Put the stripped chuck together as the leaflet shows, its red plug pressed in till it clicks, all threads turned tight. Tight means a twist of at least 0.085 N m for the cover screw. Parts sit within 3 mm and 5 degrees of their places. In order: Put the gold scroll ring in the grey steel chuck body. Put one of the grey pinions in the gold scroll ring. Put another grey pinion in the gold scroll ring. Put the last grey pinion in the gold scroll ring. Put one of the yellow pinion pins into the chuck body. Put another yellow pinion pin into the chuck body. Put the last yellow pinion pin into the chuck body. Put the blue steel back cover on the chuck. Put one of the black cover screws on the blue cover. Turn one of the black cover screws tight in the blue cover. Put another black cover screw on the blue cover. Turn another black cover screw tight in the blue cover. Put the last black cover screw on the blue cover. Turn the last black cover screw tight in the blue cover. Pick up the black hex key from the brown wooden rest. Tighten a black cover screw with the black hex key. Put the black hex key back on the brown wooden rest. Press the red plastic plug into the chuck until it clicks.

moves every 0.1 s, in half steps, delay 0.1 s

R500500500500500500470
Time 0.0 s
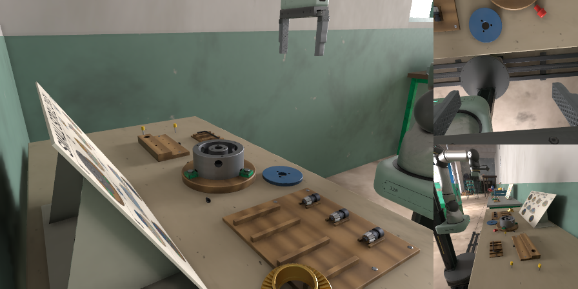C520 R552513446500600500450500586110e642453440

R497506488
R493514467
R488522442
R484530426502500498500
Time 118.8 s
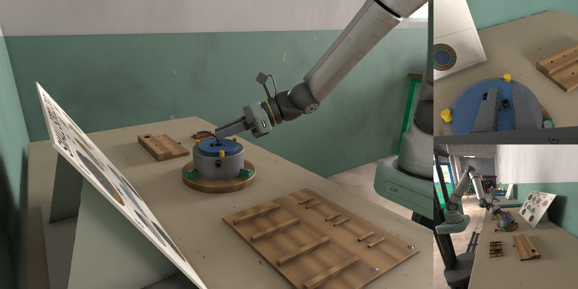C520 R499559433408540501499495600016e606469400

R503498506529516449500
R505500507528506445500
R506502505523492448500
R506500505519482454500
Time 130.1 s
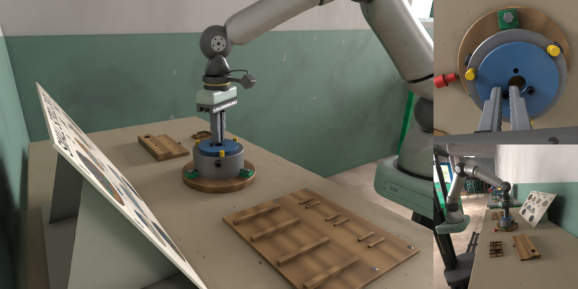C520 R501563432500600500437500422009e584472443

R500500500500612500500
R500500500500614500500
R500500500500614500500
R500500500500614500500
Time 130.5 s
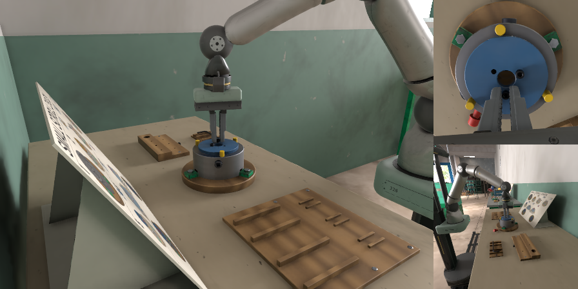C520 R501563432500600500400500498009e585471437

R500500500502612500500
R500500500500614500500
R502500500500614500500
R502500500500614500500e500504466
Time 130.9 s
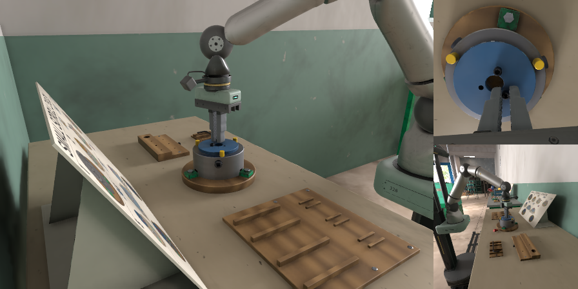C520 R501563432500600500434500575009e585472432

R502500500500614498500
R502500500500612498500
R502500500500612500500
R502500500500614500500
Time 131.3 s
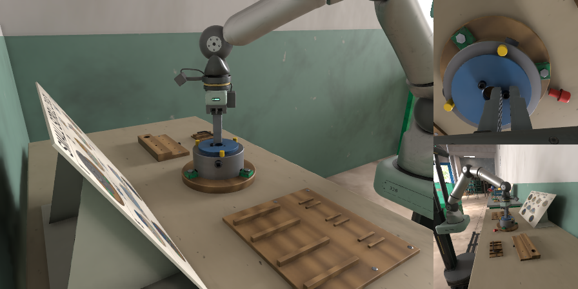C520 R501563433500600500514500599009e585473425

R502500498500614500500
R502500498500614500500
R502500498500614500500
R500500498498614500500
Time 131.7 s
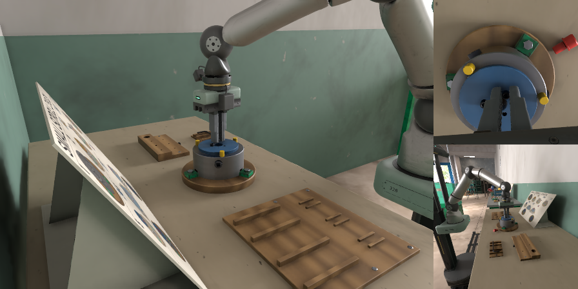C520 R501563433500600500585500552009e585474419

R500500498498614500500
R500500498500614500500
R500500498500612500500
R500500498500612500500
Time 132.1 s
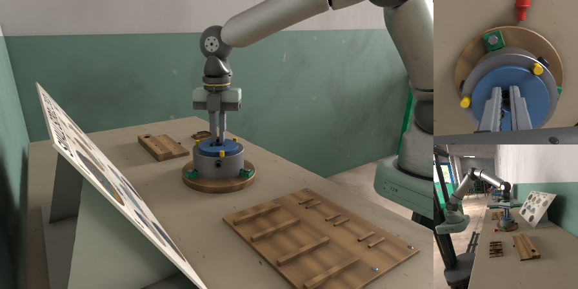C520 R501563433500600500598500479009e584477413

R500500498500614500500e496520461
R500500498500614500500
R500500498500612500500
R500500500500612500500
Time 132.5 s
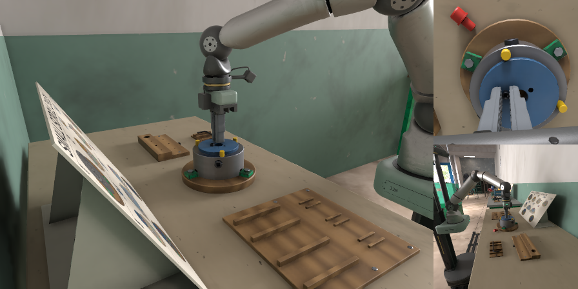C520 R501564433500600500537500407009e583481405

R500500500500608500500
R500500500500570500500
R500500500502526500500
hold
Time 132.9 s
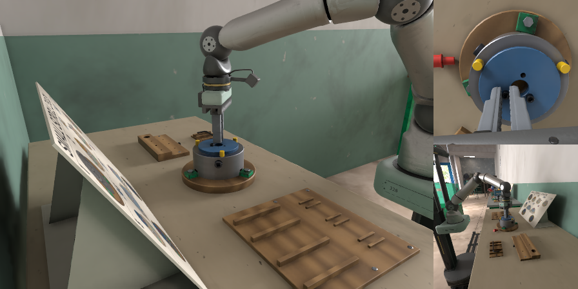C520 R501564433500600500475500403009e582485399

R500500500500500500500
R500500500500500500510
R500500500500500500507
hold
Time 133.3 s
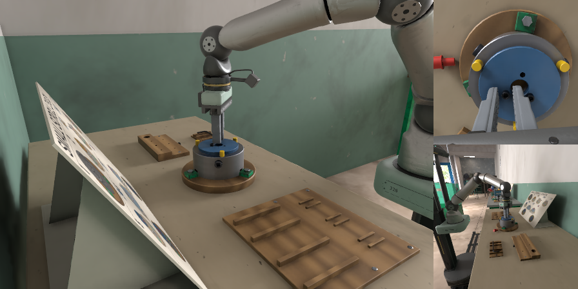C520 R501563432500600500474500404019e583485399

R500500500
R500500500500494500500
R500500500500456500500
R500500500500412500500
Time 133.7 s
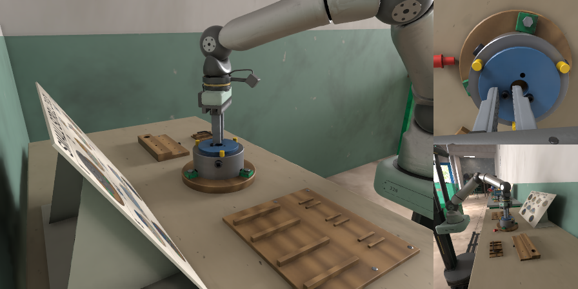C520 R501564432500600500480500402016e583485399

R500500500500390500500
R500500500500386500500
R500500500500386500500
R500498500500386500500e503486528
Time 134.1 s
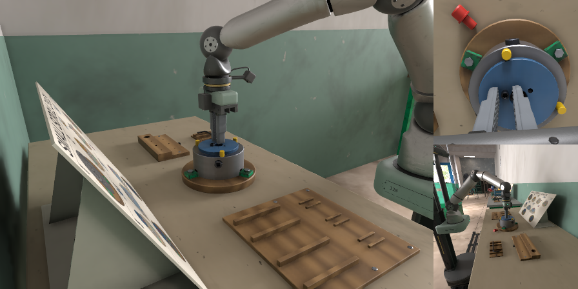C520 R501564432500600500558500419016e584480406

R500500500500386498500
R500500500500386500500
R500500502500388500500
R500498500500388500500
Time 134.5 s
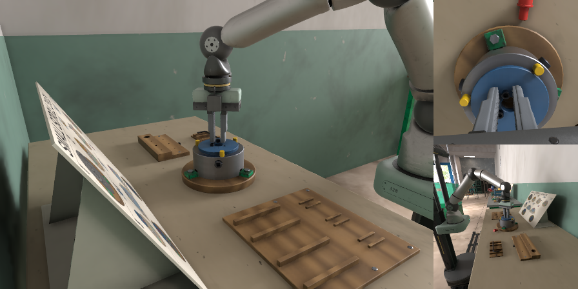C520 R501564433500600500600500493016e584477412

R500500500500386500500
R500500500500386500500
R500500500500386498500
R500500500500386498500
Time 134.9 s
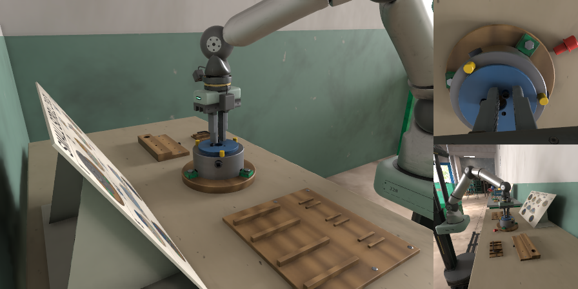C520 R501564432500600500570500571016e585474420

R500500500500386500500
R500500500500386500500
R500500500500388500500
R500500500500388500500
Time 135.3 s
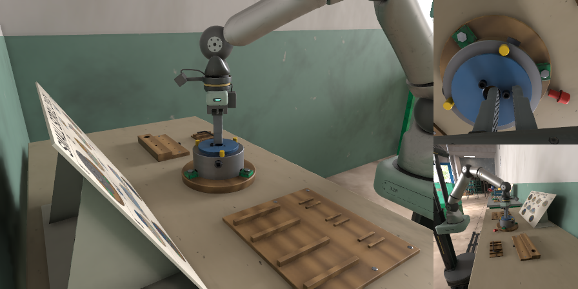C520 R501564432500600500490500600016e585473426

R500500500500386500500
R500500500500386500500
R500500500500386500500
R500500500500386500500
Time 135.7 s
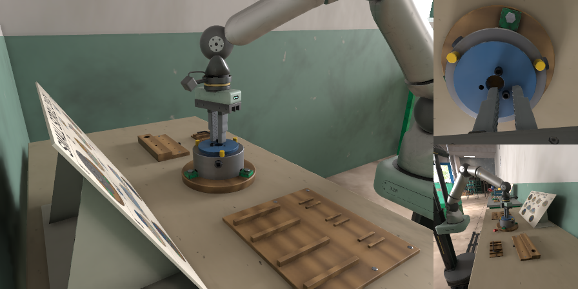C520 R501563432500600500418500557016e585472432

R500500500500386500500
R500500500500386500500e498500518
R500500500500386500500
R500500500500386500500
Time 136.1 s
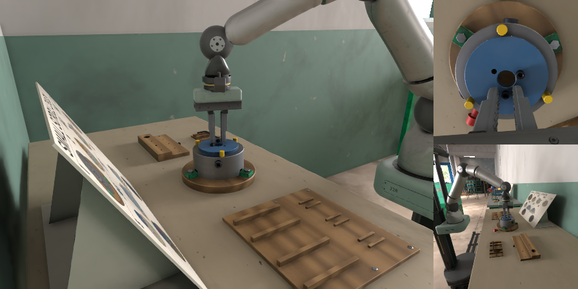C520 R501563432500600500404500473016e585472437

R502500502500388500500
R500500500500388500500
R500500500500386500500
R500500500500392500500
